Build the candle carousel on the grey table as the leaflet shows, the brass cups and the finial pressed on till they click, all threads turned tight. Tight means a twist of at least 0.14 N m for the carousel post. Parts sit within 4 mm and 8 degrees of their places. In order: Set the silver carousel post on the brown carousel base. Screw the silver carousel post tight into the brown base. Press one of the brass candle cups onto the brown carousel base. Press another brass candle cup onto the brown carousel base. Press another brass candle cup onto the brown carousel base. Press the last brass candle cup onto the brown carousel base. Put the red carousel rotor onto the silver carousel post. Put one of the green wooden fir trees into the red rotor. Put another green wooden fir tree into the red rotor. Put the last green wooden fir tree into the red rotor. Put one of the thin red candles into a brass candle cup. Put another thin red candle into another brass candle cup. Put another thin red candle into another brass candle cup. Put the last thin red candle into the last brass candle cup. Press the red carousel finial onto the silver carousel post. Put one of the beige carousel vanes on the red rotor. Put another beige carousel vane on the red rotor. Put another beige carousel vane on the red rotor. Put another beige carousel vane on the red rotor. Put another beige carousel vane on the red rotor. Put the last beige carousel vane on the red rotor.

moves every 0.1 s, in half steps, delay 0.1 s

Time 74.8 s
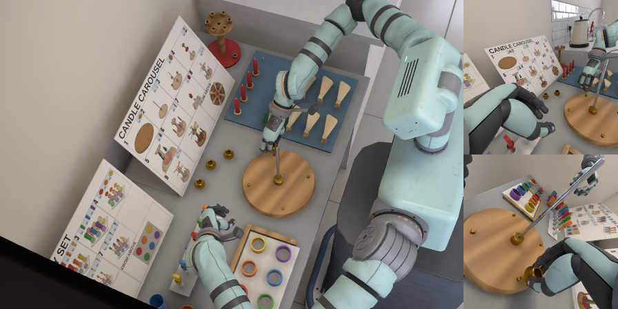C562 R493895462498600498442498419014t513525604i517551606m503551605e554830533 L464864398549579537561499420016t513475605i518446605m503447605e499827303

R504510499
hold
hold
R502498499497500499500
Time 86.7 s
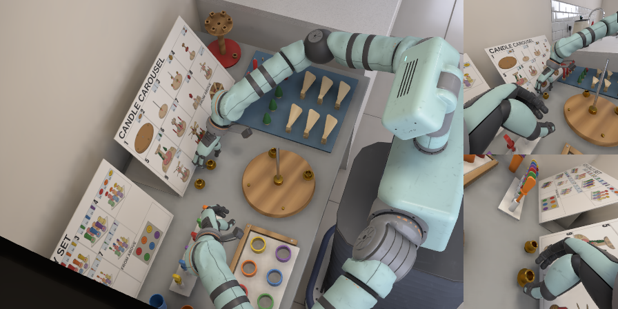C562 R447900457500600500424501435035t512515604i518563606m503564605e526833504 L464864398549579537561499420016t513475605i518446605m503447605e499827303

R503522501
R502518499
hold
R504500501
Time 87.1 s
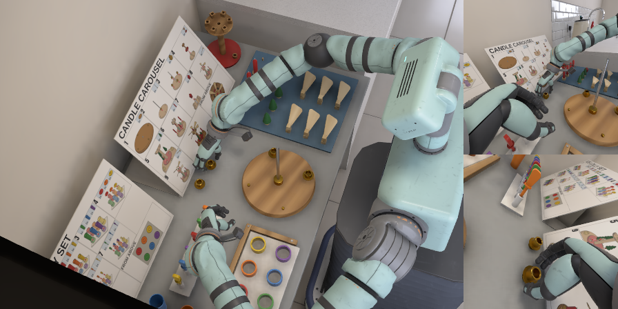C562 R447905456501600500424501435035t512515604i518563606m503564605e526836501 L464864398549579537561499420016t513475605i518446605m503447605e499827303

hold
Rt501503500i500496500m500497500
Rt501506500i500494500m500495500
Ri500494500m500495500
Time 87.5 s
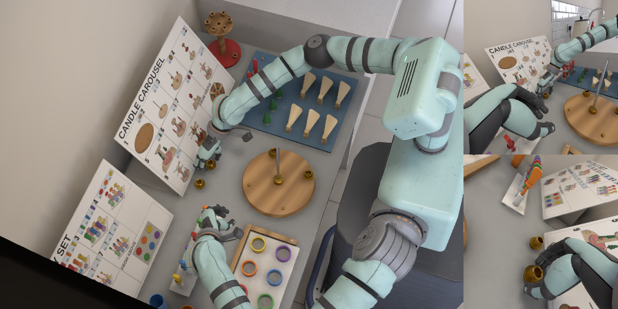C562 R447905456500600500424501435032t512517604i517561606m503562605e526836502 L464864398549579537561499420016t513475605i518446605m503447605e499827303

Rt500505500i500494500m500495500
Rt500504500i500494500m500495500
Rt500504500i500494500m500494500
Rt500504500i500494500m500494500
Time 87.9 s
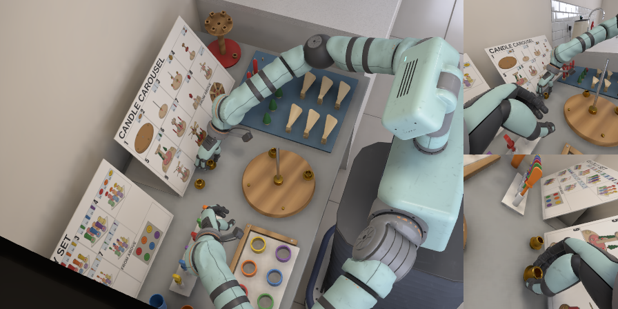C562 R447905456500600500424501435019t513523605i517554606m503555606e526836502 L464864398549579537561499420016t513475605i518446605m503447605e499827303

Rt500499500i500498500m500494500
Ri500499499m500494500
Rt500505499i500495498m500499499
Rt501512498i500492498m500500499
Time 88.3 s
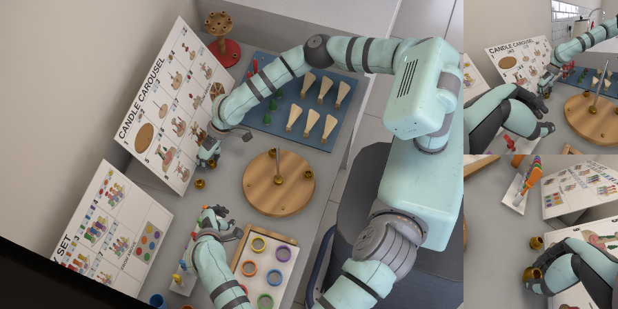C562 R447905456500600500424501435016t513522605i518551605m503550606e526836502 L464864398549579537561499420016t513475605i518446605m503447605e499827303

Rt501514497i500492498m500500499
R503494501t501512497m500498499
R504480501i499492497m500496498
R509460497498498501500i499491497
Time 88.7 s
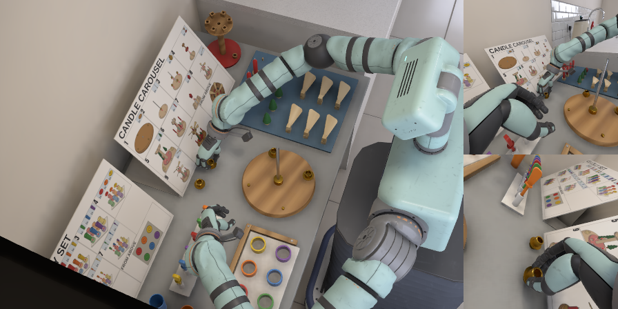C562 R447903457500600501424501435014t513524605i518550606m503551605e526835502 L464864398549579537561499420016t513475605i518446605m503447605e499827303

R525442487498492501500
R545430478498486501500t501513496i499490497
R566436464498482501500t502514496
R581450452498478501500t502515495i499489496e512466534
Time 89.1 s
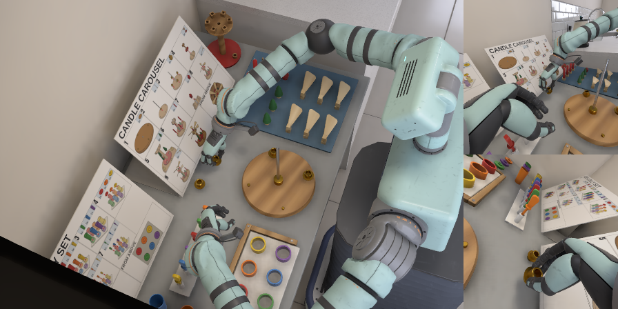C562 R453892453499600500428499430013t512524605i518550606m503551605e527829509 L464864398549579537561499420016t513475605i518446605m503447605e499827303

R586474448498478501500
R582498450498480501500t502514496
R566518457499484498500
R549532470499490498500
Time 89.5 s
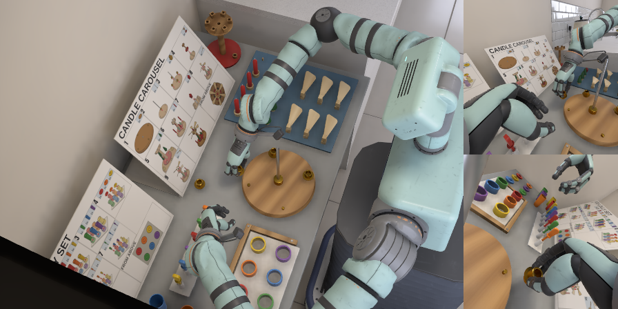C562 R470889442498600499440498420013t513525604i518550606m503551605e530825515 L464864398549579537561499420016t513475605i518446605m503447605e499827303

R528534484497494499500
R513528493
R506514498
R503502501
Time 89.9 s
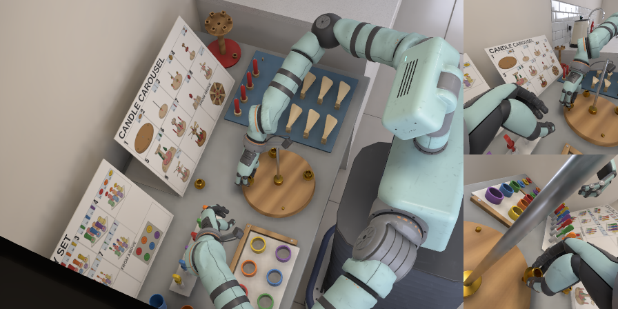C562 R475896438499600498443498418013t513524604i518550606m503551605e531831514 L464864398549579537561499420016t513475605i518446605m503447605e499827303

R503498501
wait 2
R500500500499500496500
R500502500497500492500
R500500500498500494500
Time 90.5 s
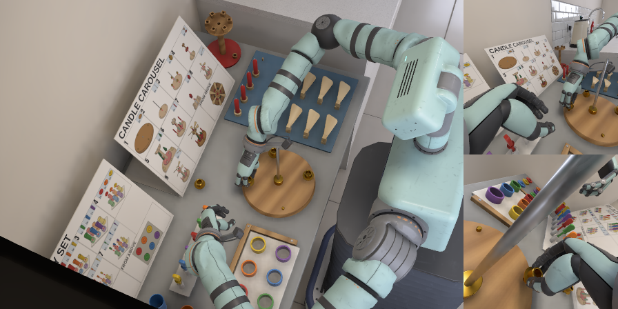C562 R475896438500600498443498418013t513524604i518550606m503551605e531831513 L464864398549579537561499420016t513475605i518446605m503447605e499827303

R500500500
R502500499
R504502501
R504504501
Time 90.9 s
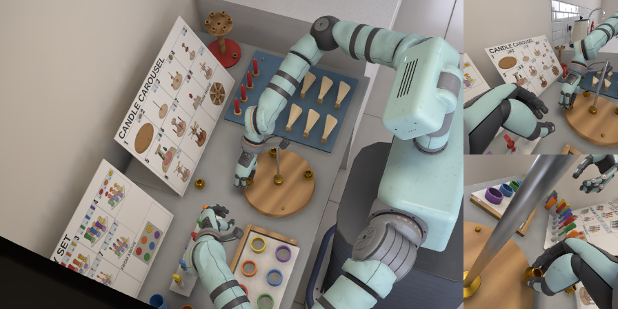C562 R475897438503600497443499418013t513524604i518550606m503551605e531831512 L464864398549579537561499420016t513475605i518446605m503447605e499827303

R503506501
R503508501
R503508501
R503506501
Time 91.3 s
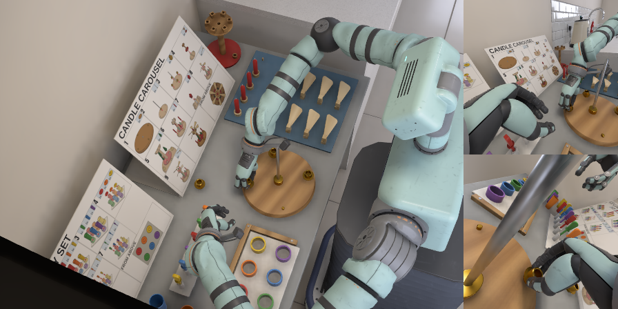C562 R475899438503600497443499418013t513524605i518550606m503551605e531833512 L464864398549579537561499420016t513475605i518446605m503447605e499827303

R503508501
R503512501
R501514504
R501514504
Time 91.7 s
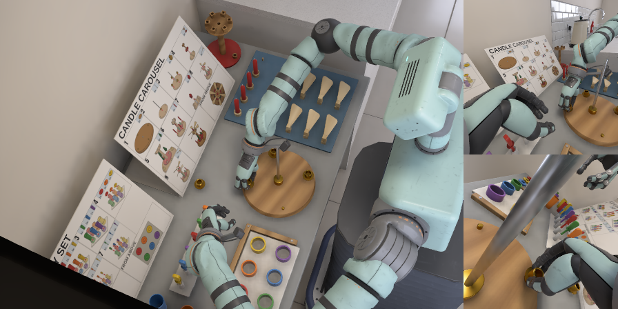C562 R475900438502600496443499418013t513524605i518549605m503550605e531833512 L464864398549579537561500420016t513475605i518446605m503447605e499827303

R501514504
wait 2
R501508504t500507498i500495498m500498499
R501500504t499500500i500499500m500499500
R501486504t500499500i500501500m500501500
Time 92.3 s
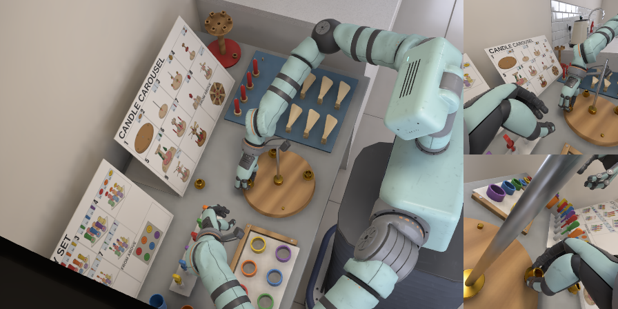C562 R475900438503600497443499418013t513524604i518550605m503551605e531833512 L464864398549579537561499420016t513475605i518446605m503447605e499827303

R496468508t500498500i500501500m500502500
R478458516500508500500t500498500i500502500m500502500
R456458524501516502500t500501500i499498499m500500499
R433466526501528502500t500496500i499507500m500506500
